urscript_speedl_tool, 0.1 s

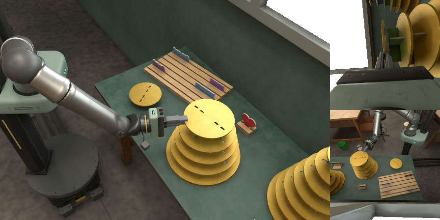R 70 825 665, 99 0 13, 0 100 0, 5. Base. Camera 1054, 0 76 65, 100 0 0

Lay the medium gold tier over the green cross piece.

speedl(in_tool([0.003, 0.017, 0.010, 0.06, -0.09, 0.08]), a=5)
rq_move(254)
set_base([0.000, 0.000, 0.00])
